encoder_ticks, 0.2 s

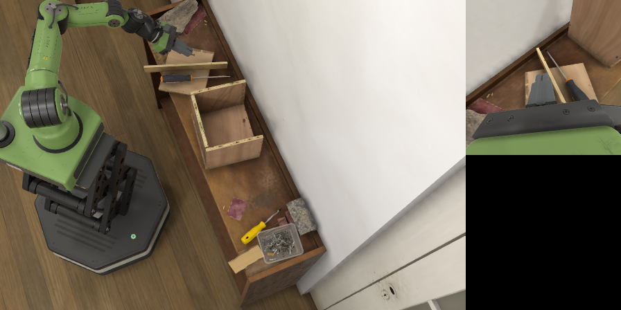R joints -32 96 -71 88 -21 14 -72, 493 -214 95, 16 -79 -60, -98 -20 1, 2. Torso joints 266. Camera -420 -704 1834, 33 11 -94, 38 -93 3
1688,3138,1235,3053,1807,2208,1224,2,266

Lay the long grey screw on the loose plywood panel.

1681,3170,1259,2995,1817,2242,1278,0,266
